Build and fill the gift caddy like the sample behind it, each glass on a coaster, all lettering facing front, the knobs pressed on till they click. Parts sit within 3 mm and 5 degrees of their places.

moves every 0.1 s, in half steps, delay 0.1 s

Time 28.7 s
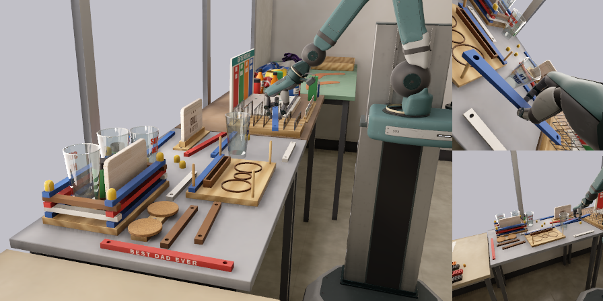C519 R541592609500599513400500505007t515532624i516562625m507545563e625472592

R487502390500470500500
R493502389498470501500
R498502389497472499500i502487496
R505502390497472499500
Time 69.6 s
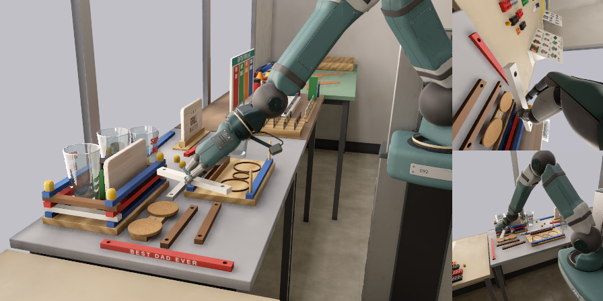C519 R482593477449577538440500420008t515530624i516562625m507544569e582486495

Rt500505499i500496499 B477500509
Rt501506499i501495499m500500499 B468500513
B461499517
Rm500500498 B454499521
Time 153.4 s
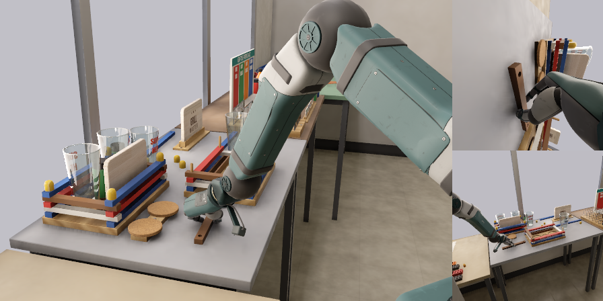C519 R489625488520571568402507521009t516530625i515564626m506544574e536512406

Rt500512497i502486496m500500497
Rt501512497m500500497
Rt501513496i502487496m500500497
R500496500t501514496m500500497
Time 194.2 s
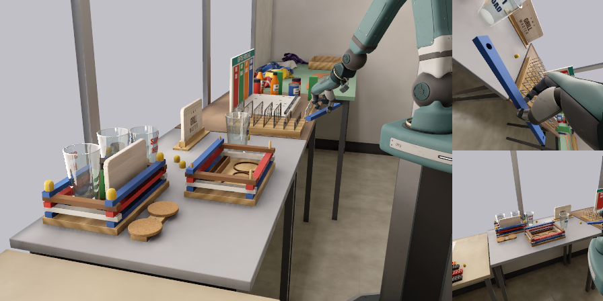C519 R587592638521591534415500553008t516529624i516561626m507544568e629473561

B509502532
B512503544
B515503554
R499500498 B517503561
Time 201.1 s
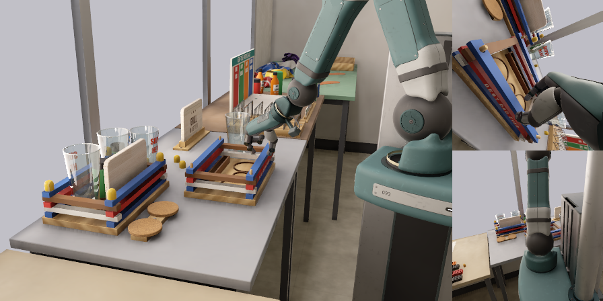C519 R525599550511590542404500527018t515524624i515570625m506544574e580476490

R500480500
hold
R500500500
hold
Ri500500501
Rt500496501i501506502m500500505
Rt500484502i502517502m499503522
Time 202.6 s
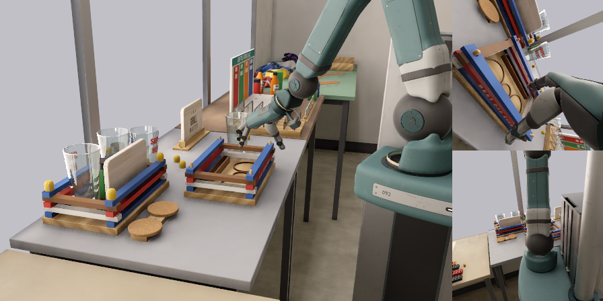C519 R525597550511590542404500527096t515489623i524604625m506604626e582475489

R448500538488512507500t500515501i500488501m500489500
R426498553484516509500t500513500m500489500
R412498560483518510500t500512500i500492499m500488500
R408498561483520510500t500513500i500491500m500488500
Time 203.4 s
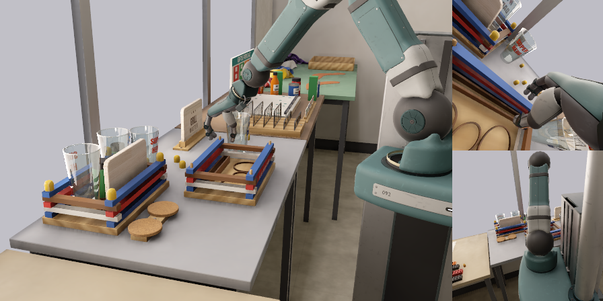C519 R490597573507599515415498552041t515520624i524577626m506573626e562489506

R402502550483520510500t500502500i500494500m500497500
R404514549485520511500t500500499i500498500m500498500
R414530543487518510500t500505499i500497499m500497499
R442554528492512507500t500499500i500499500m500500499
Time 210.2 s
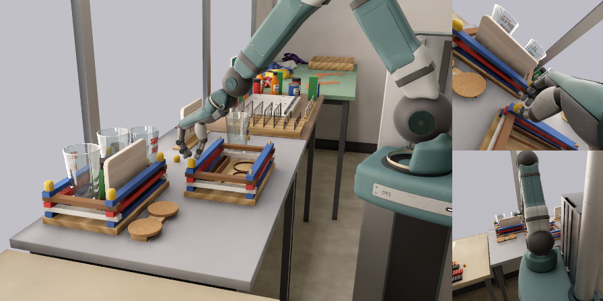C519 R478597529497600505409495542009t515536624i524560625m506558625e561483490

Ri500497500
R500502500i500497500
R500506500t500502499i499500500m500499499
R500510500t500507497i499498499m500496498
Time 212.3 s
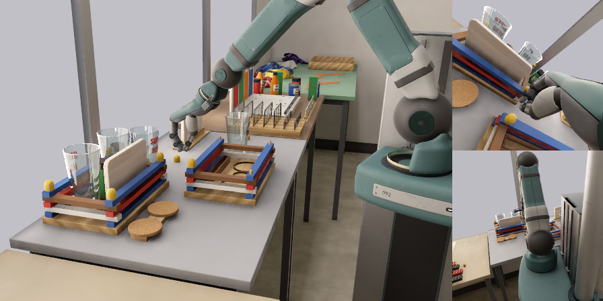C519 R468592533500600501411500545000t516543622i524556624m507554624e558485492

R480492509t499481502i500514501m500516501
Rt500483502
hold
R500500500500500500500t500496500
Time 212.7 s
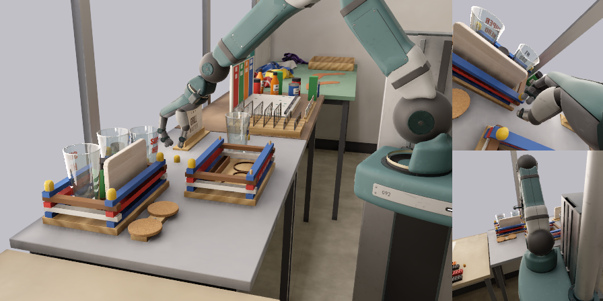C519 R466591534500600500411500546028t515526624i524569625m507569625e556486492

Ri500501500
hold
B498500507
B494500521
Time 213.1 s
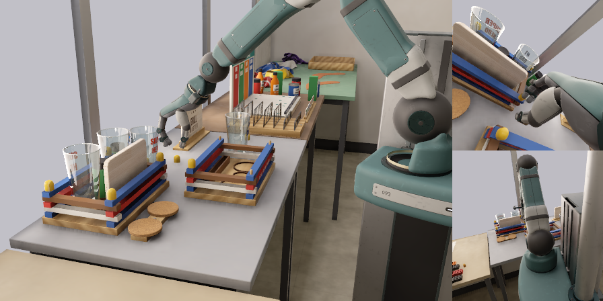C519 R465591534500600500411500546031t515524624i524570625m507570625e556487492

B490500536
R500500500 B487499549
R499500498 B484499559
B482499566
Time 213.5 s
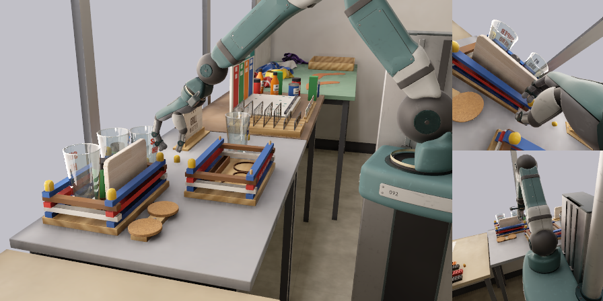C519 R463591520500600500406500535031t515524624i524570625m507570625e558487489

B480499570
B480499573
B480499571
R501500497 B482499566
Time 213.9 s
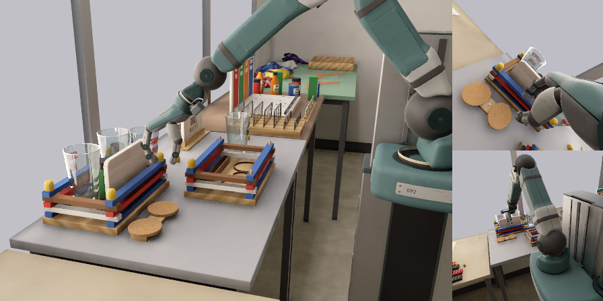C519 R463591493500600500401500511031t515524624i524570625m507570625e562487486

B484499559
R500500500 B487499548
B490499535
R498500501 B494500521
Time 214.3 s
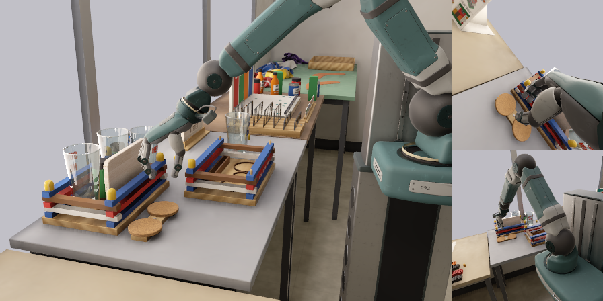C519 R466591476500600500400500496031t515524624i524570625m507570625e566486484

B496500507
R500500500 B491500496
B480500489
B467500483
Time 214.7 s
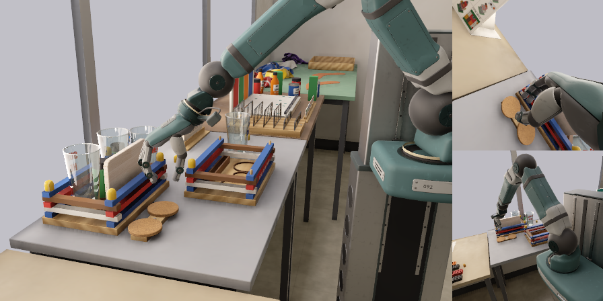C519 R466591480500600500400500496031t515524624i524570625m507570625e566487488

B456501477
R499500503 B447501473
B441501472
B438502470
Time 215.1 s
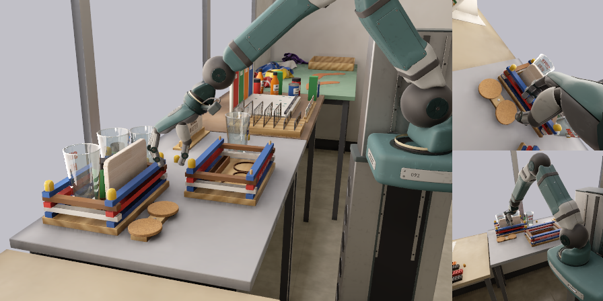C519 R468591513500600500400500503031t515524624i524570625m507570625e568487514

B438502468
B440502472
B445501476
B453501479
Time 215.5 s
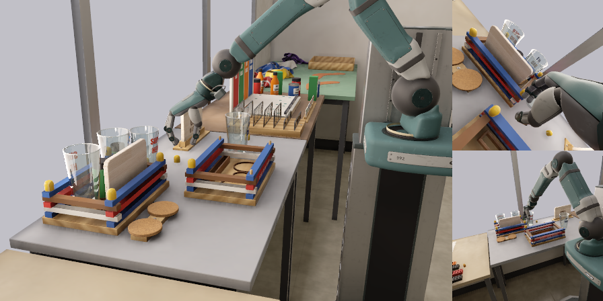C519 R473591549500600500401500512031t515524624i524570625m507570625e574487544

B464501482
R500500496 B476500487
B488500495
hold
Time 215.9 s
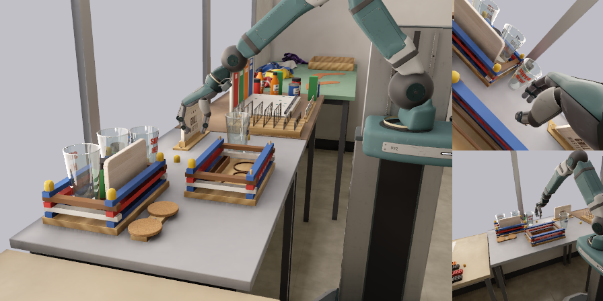C519 R478591569500600500401500516031t515524624i524570625m507570625e577487557

hold
hold
hold
hold
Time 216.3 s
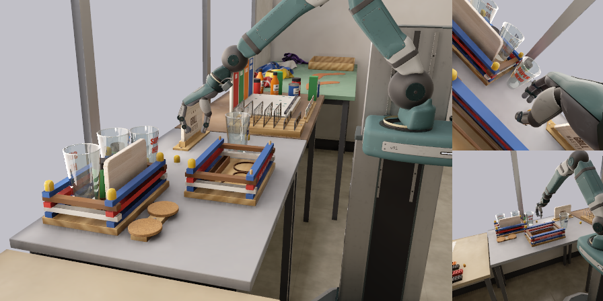C519 R478591569500600500401500516031t515524624i524570625m507570625e577487557

hold
R490488503
R478478510
R454484521500502500500
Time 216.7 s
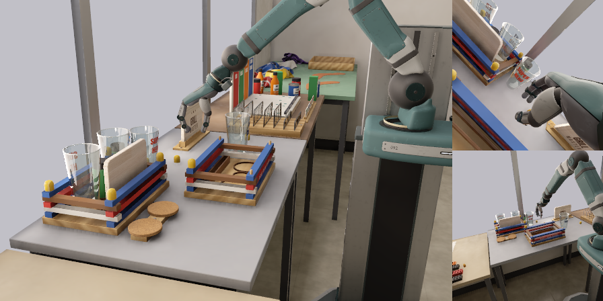C519 R476590570500600500401500516032t515524624i524570625m507570625e576487557

R431496532500504500500
R416502538500504500500
R412502543501504502500
R412500544501506502500
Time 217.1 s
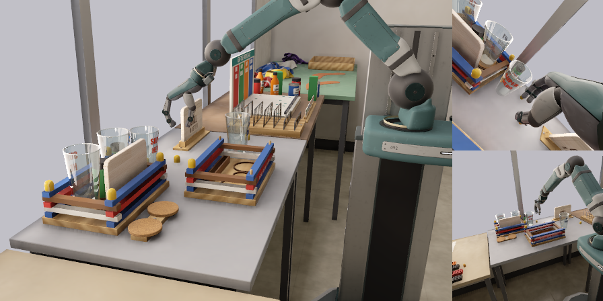C519 R461588577501600500402501519032t515524624i524570625m507570625e565497561

R413502546
R414514548501504502500
R421530547499504503500
R442554535499504503500
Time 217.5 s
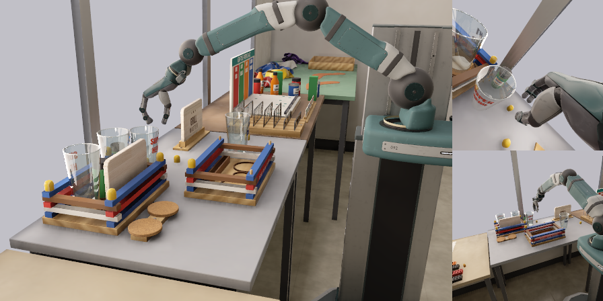C519 R442591587501600500402501522032t515524624i524570625m507570625e552516566

R464574522
R484580512
R496578505
R500566500
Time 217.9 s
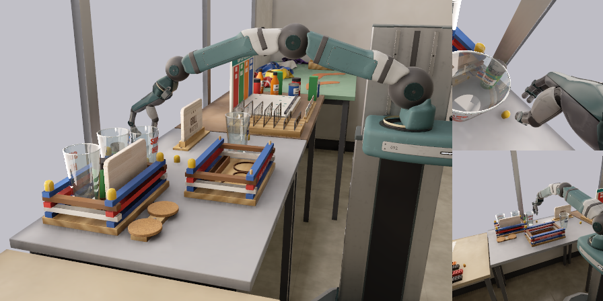C519 R435606591500600500403500524032t515524624i524570625m507570625e547530568

R502552499
R502526499
R502508499
hold
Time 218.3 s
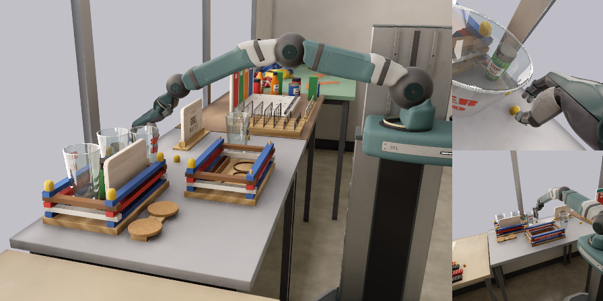C519 R435615591500600500403500523032t515524624i524570625m507570625e546533568

R500500500500500500500
R500504500
R501518502
R501534502
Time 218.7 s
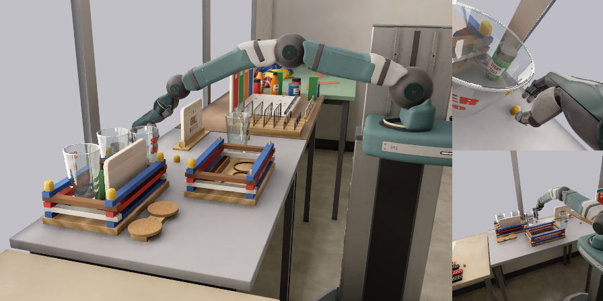C519 R435617591500600500403500524032t515524624i524570625m507570625e545534569

R500540500
R500536500t500505500i500495500m500496500
R500520500
R500508500i500495500m500496500
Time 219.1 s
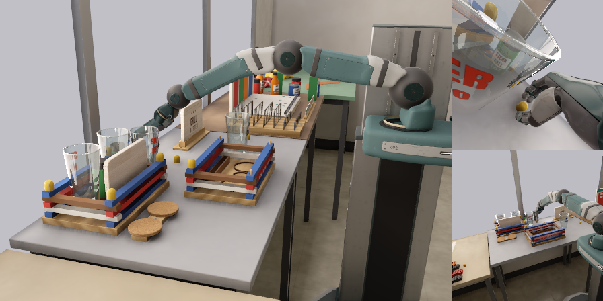C519 R435624591500600500403500524024t515528624i524566625m507567625e544539569

Rt500504500i500495500m500496500
Rt500504500m500496500
Rt500502500i500499500m500499500
Rt500506498i500497499m500497499
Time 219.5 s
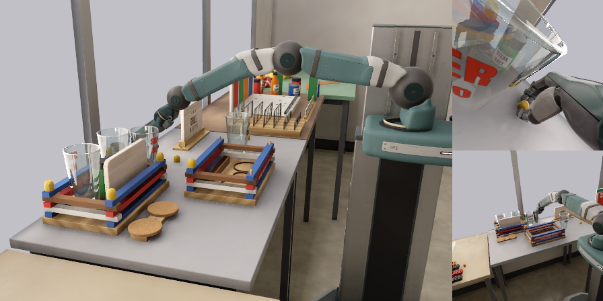C519 R435624591500600500403500524018t515531624i524563625m507563625e544539569

Rt501511497i499495498m500495498
Rt501512497i499494498
R500496500t501510497m499495498
R500480500t501510497i499494498
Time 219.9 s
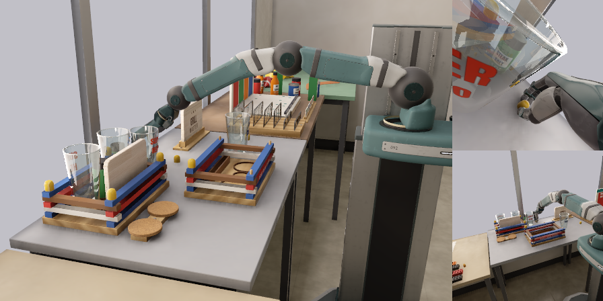C519 R435623591500600500403500524014t515533624i524562625m506562624e544539569

R505462502m500495498
R524456502500502500500
R547462506
R568466508500504500500
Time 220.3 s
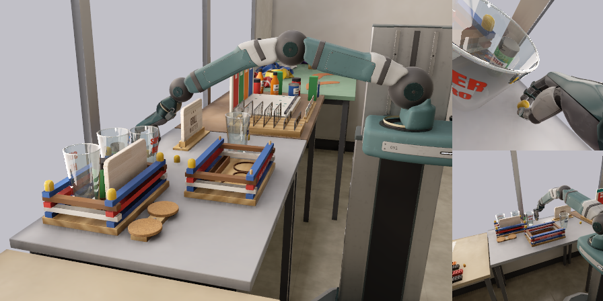C519 R442615592499600500403499525014t515533624i524562625m507562624e548527569

R585466508500506500500
R592466508499506498500
R593466507499504498500
R592468506499504498500
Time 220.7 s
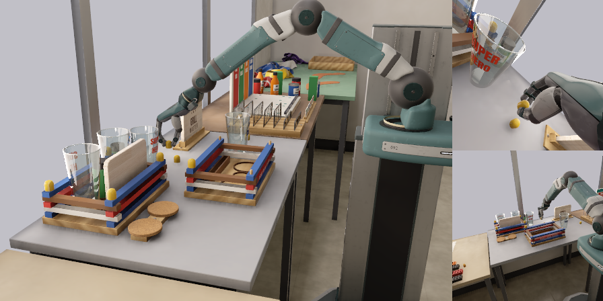C519 R462607593499600500404499529014t515533624i524562625m507562624e559506568

R592468504499506498500
R593466503
R592466501501504497500
R591468499499506498500
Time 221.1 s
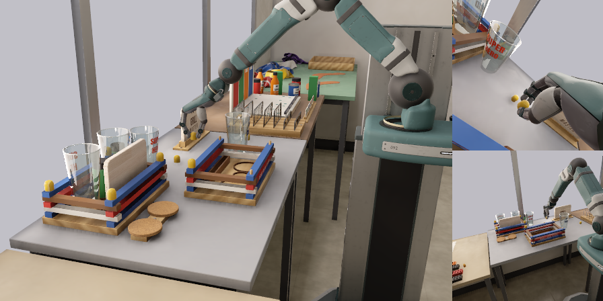C519 R482600593499600500405499532014t515533624i524562625m507562624e573492567

R587472500499506498500
R568488499
R546502500501502497500
R523506501
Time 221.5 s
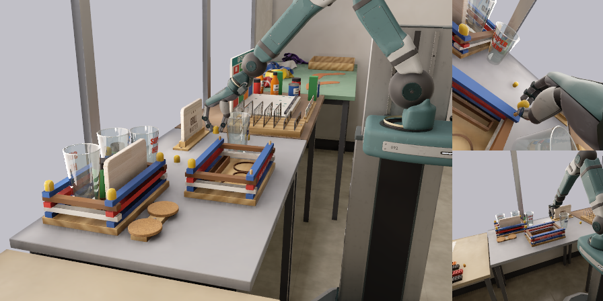C519 R495598593499600500406499535014t515533624i524562625m507562624e583484565

hold
hold
hold
R500510500
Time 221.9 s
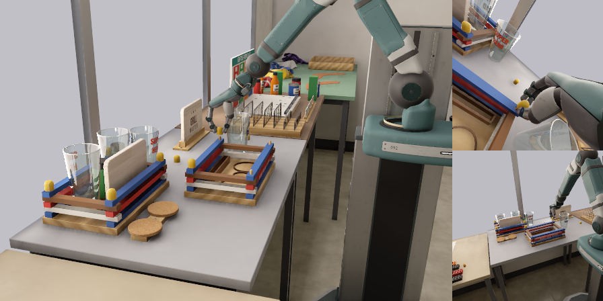C519 R496598593500600500406500535014t515533624i524562625m507562624e583484565

R502518499501500502500
R502518499
R500514500
R500508500
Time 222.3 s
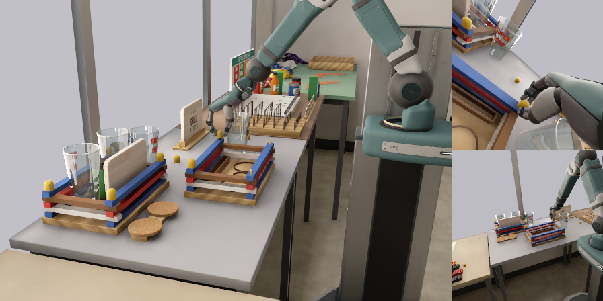C519 R496602593499600500406499535014t515533624i524562625m507562624e581485565

hold
hold
R500500500t500508498i500496499m499496499
Rt500503500i500499500m500499500
Rt500499500i500501500m500501500
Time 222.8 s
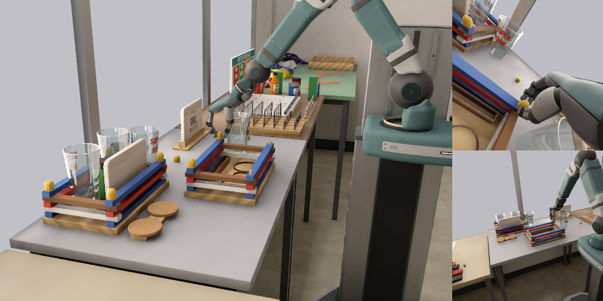C519 R496602593499600500406499535015t515532624i524562625m506562625e581485566

Rt500497500i500503500m501503500
hold
hold
Rt500499500
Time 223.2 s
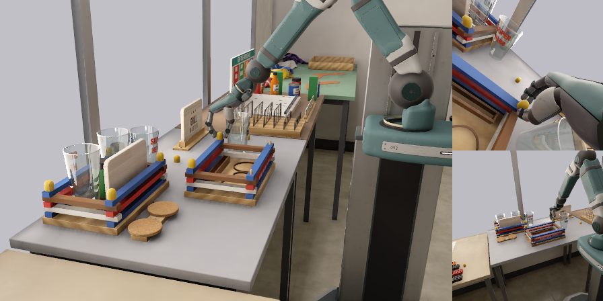C519 R496602593499600500406499535020t515530624i524565625m507565625e581485566

R500490500t500498500i500501500m499501500
R500480500t500504500i500496500m499496500
R502478499
R502480499
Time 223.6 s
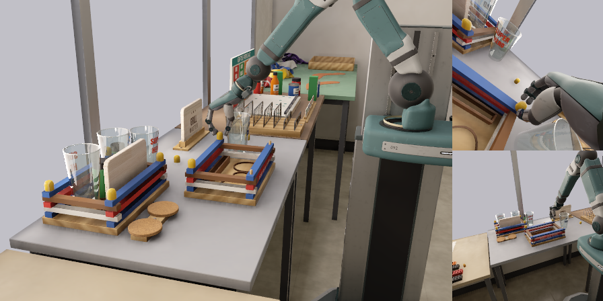C519 R496599593499600500406499535016t515532624i524562625m506563625e583484565

R502488499t500503500i500496500m500496500
Rt500503500i500496500m500496500
hold
Rt500499500i500501500m500501500
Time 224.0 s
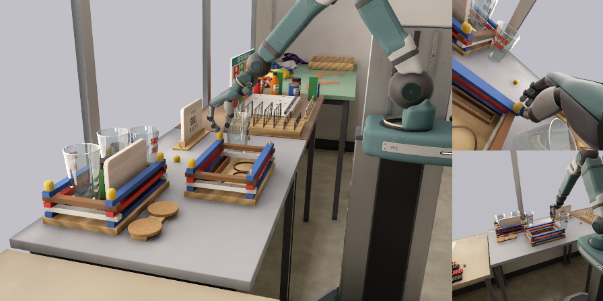C519 R496598593499600500406499535008t515535624i524558625m506558625e584483564

R500502500t501507498i499497499m500497499
Rt500502500i500498500m500498500
R500506500t501510497i499495499m500495498
R500510500t502520492i498490497m499491496
R500518500t500501500i500499500m500499500
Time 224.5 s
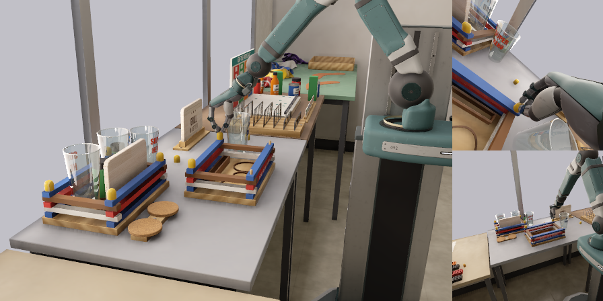C519 R496598593499600500406499535000t516542622i523555624m506555623e583484565

R502526499t500500501i500499500m500500501
R502532499t500497501i500499499m500503501
R500538500
R500540500
